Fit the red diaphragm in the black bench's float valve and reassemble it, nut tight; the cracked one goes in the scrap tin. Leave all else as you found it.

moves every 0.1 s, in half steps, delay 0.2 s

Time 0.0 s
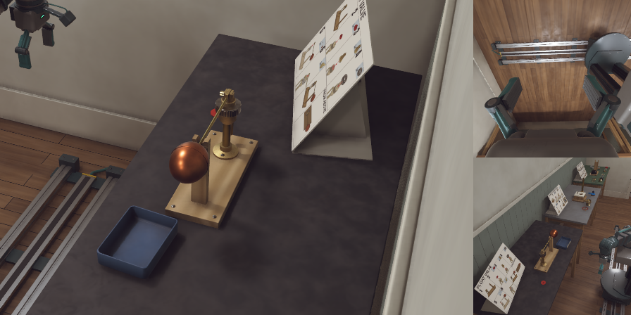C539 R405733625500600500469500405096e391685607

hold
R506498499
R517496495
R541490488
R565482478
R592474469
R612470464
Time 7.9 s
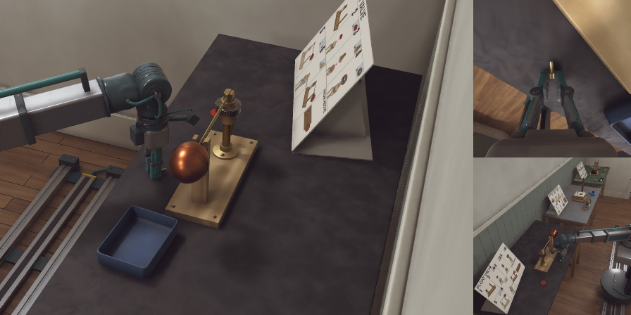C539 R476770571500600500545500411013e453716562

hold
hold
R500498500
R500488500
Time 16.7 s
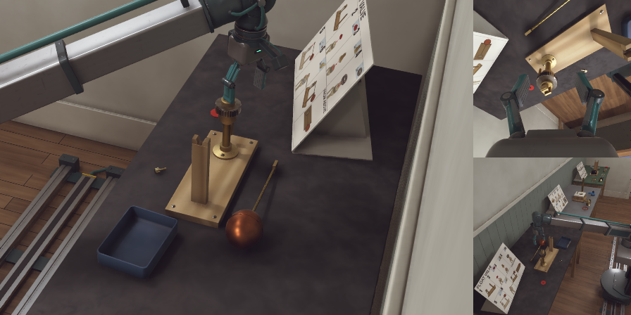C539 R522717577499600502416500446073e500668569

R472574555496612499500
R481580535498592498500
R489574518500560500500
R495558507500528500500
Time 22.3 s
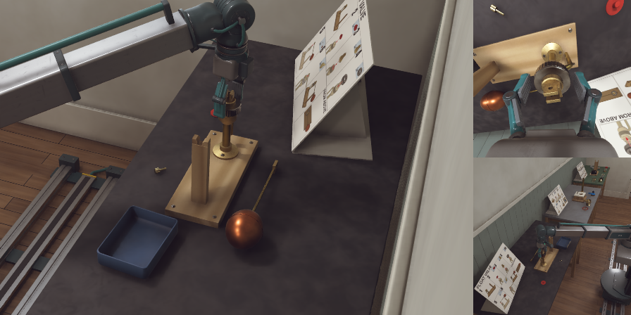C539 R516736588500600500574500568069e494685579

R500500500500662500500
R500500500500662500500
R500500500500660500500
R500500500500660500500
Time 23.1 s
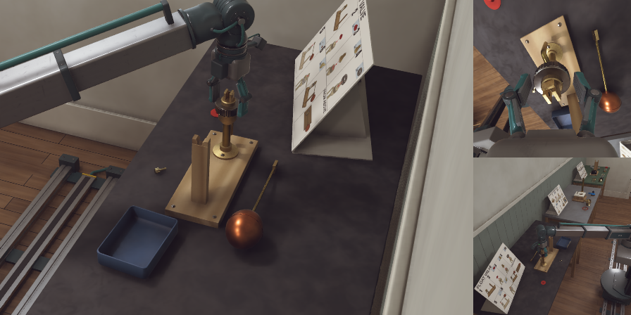C539 R516736588500600500551500414069e494685579

R500500500500660500500
R500500500500660500500
R500500500500660500500
R500500500500660500500
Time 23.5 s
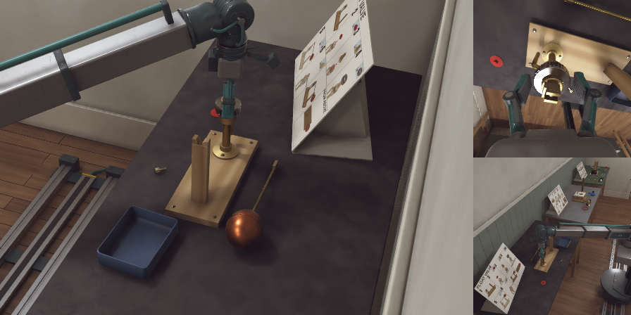C539 R516736588500600500476500403069e494685580

R500500500500662500500
R500500500500662500500
R500500500502654500500
R500500500502622500500
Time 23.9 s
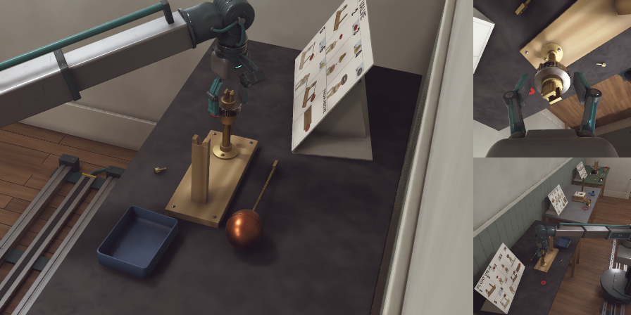C539 R516736588500600500409500458069e494685580

R500500500500584500460
R500500500500546500460
R500500500500522500460
hold
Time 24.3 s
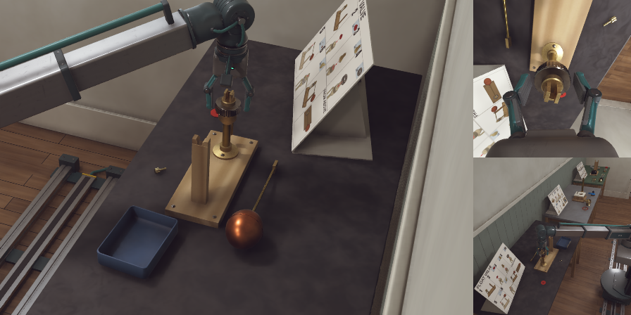C539 R516736588500600500401500514067e494685580

R500500500500502500460
R500500500500500500490
R500500500500500500490
R500500500500500500490
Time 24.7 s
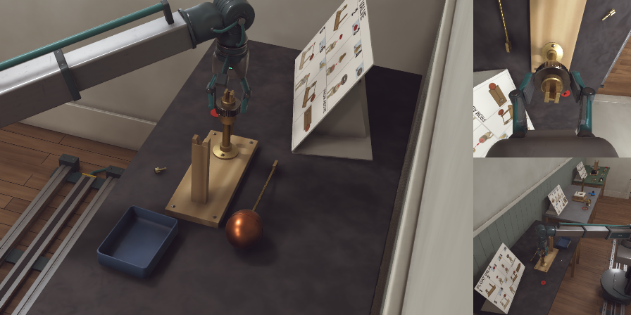C539 R516736588500600500401500516057e494685579

R500500500500492500500
R500500500500450500500
R500500500500402500500
R500500500500364500500
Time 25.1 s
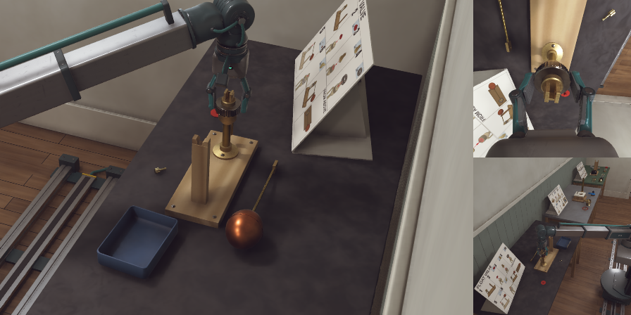C539 R516736588500600500400500510057e494685579

R500500500500348500500
R500500500500342500500
R500500500500340500500
R500500500500340500500
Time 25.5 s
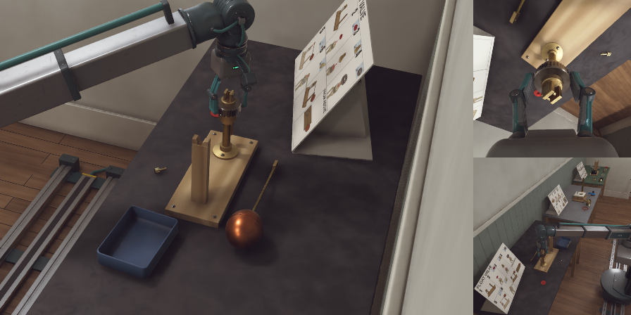C539 R516736588500600500430500429057e494685580

R500500500500338500500
R500500500500338500500
R500500500500338500500
R500500500500340500500
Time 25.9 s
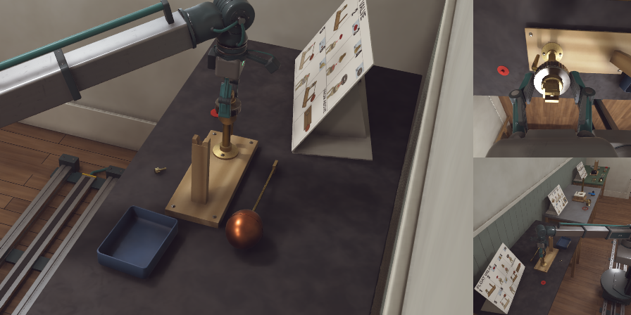C539 R516736588500600500511500401057e494685580

R500500500500340500500
R500500500500340500500
R500500500500338500500
R500500500500338500500
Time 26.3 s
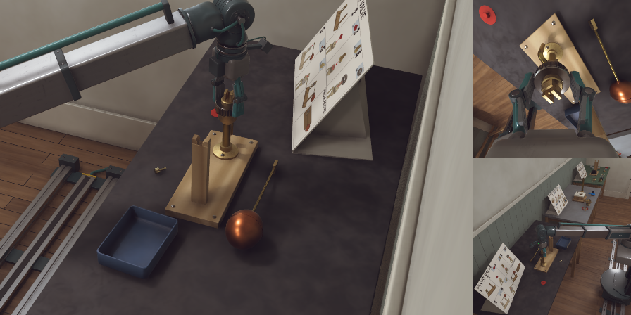C539 R516735588500600500577500436057e494685580

R500500500500338500500
R500500500500338500500
R500500500500340500500
R500500500500340500500
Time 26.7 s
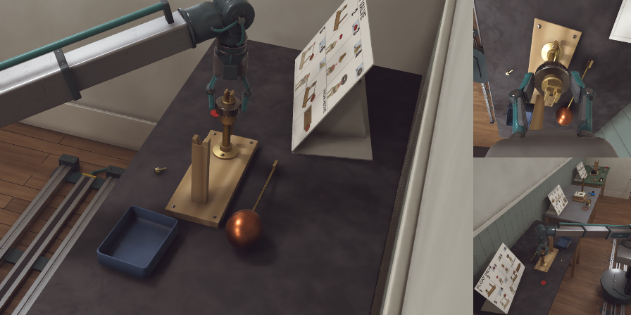C539 R516735588500600500598500520057e494685580

R500500500500340500500
R500500500500338500500
R500500500500344500500
R500500500500376500500
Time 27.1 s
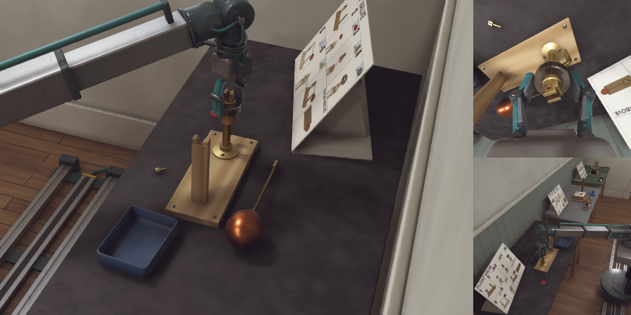C539 R516735588500600500536500593057e494685580

R500500500500416500500
R500500500500454500500
hold
hold
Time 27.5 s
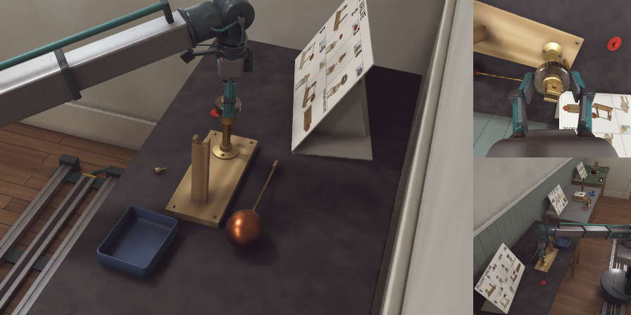C539 R516735588500600500490500600057e494685579

hold
hold
R500500500500500500512
hold
hold
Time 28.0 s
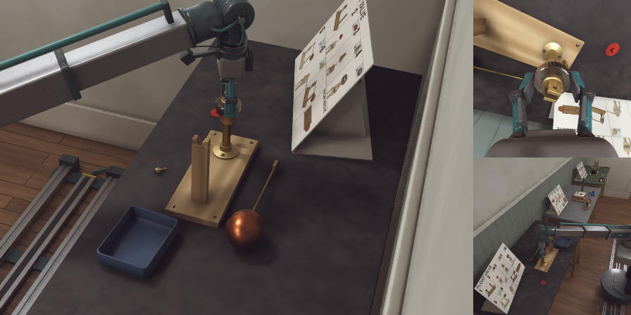C539 R516735588500600500488500599057e494685579

hold
hold
hold
R500500500500508500500
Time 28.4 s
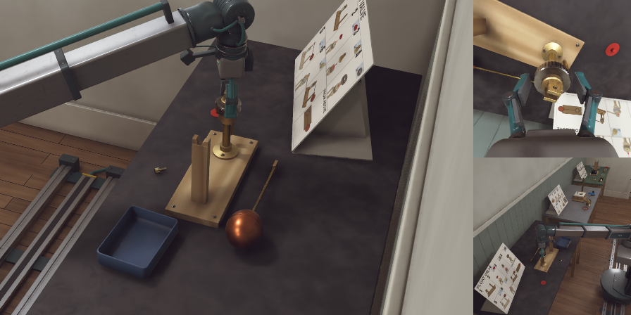C539 R516735588500600500488500599069e494685579

R500500500500548500500
R500500500500596500500
R500500500500634500500
R500500500500652500500
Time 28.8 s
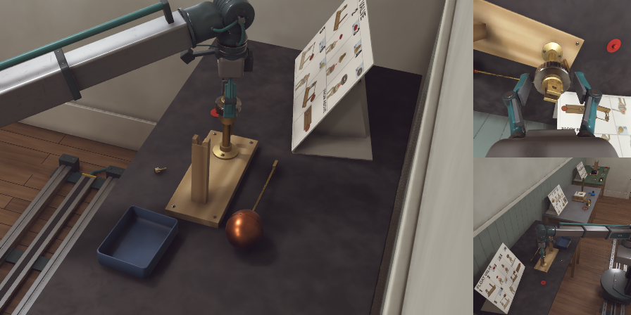C539 R516735588500600500509500600069e494685579

R500500500500658500500
R500500500500660500500
R500500500500662500500
R500500500500662500500
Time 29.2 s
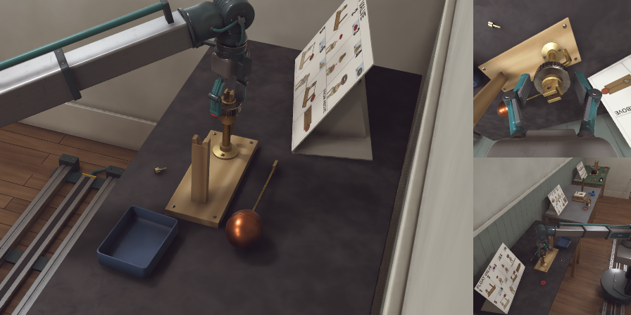C539 R516735588500600500581500559069e494685579

R500500500500662500500
R500500500500660500500
R500500500500660500500
R500500500500660500500
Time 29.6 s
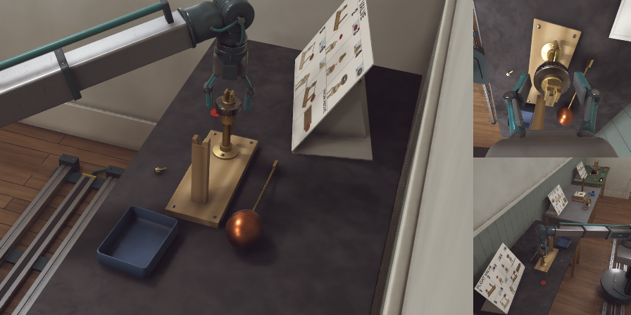C539 R516735588500600500597500474069e494685580

R500502500500662500500
R500502500500662500500
R500500500500662500500
R500500500500660500500
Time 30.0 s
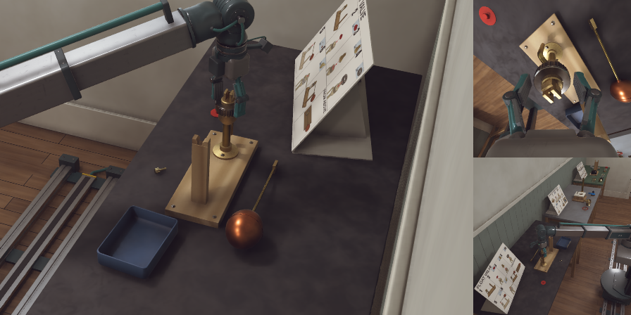C539 R516735588500600500531500405069e494685580

R500500500500660500500
R500500500500660500500
R500500500500662500500
R500500500500662500500
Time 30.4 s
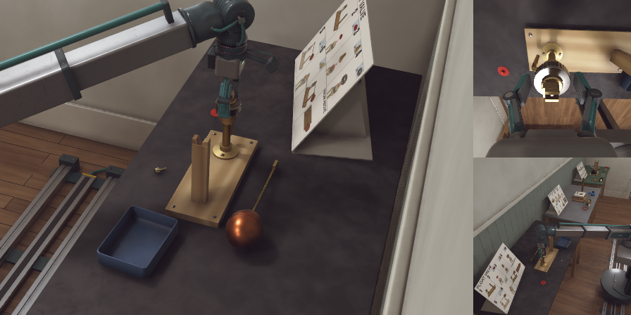C539 R516735588500600500455500411069e494685580

R500500500500662500500
R500500500500654498500
R500500500500622498500
R500500500500584498460
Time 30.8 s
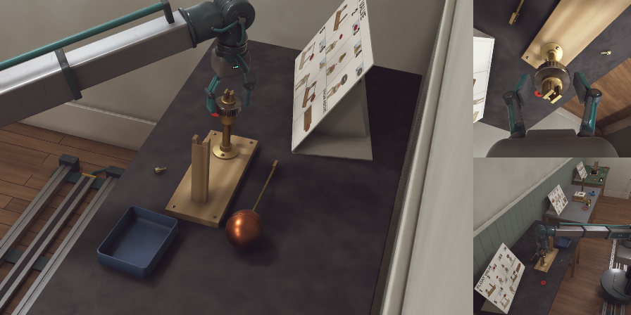C539 R516735588500600500401500488069e494685580

R500500500502546500460
R500500500500522500460
R500500500500508500460
R500500500500502500460
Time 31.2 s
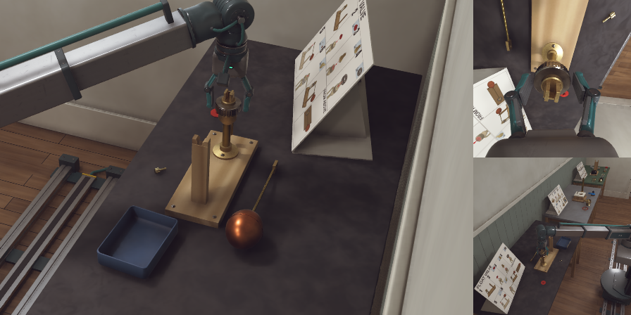C539 R516735588500600500401500515058e494685580

R500500500500500500490
R500500500500492500490
R500500500500450500490
R500500500500402500500
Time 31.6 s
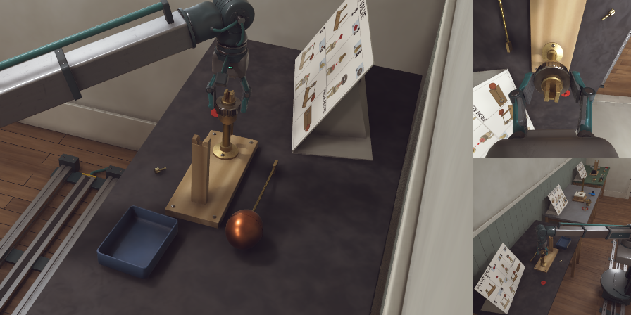C539 R516735588500600500401500516057e494685580

R500500500500364500500
R500500500500348500500
R500500500500342500500
R500500500500340500500
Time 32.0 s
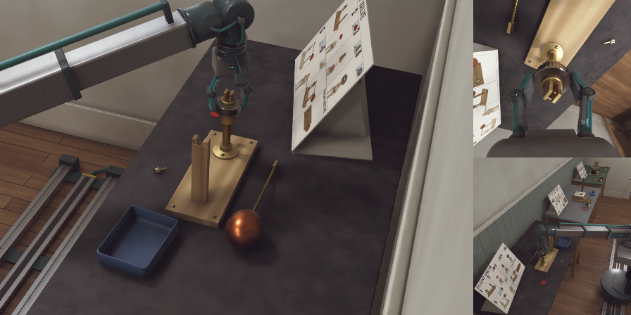C539 R516735588500600500410500456057e494685580

R500500500500338500500
R500500500500338500500
R500500500500338500500
R500500500500340500500
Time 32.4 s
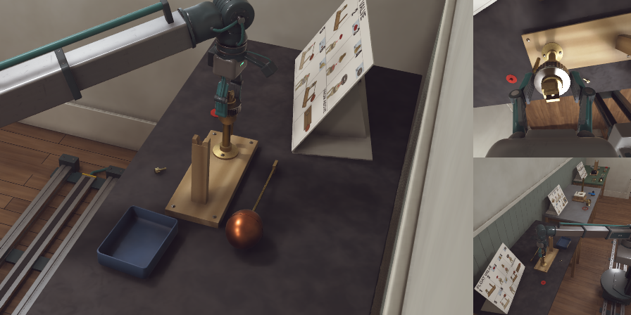C539 R516735588500600500478500403057e494685579

R500500500500340500500
R500500500500340500500
R500500500500338500500
R500500500500338500500
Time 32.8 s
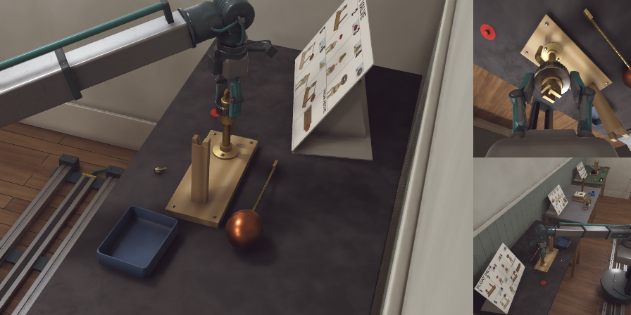C539 R516735588500600500561500421057e494685579

R500500500500338500500
R500500500500338500500
R500500500500340500500
R500500500500340500500
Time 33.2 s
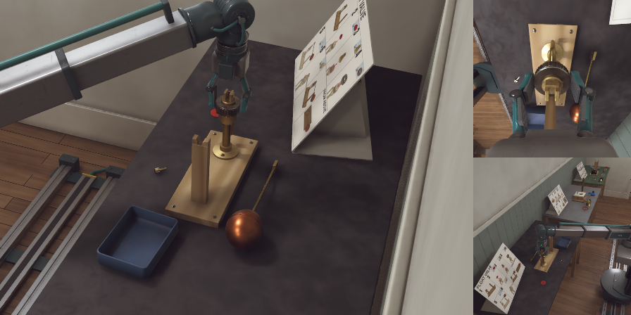C539 R516735588500600500600500498057e494684579

R500500500500340500500
R500500500500338500500
R500500500500338500500
R500500500500344500500
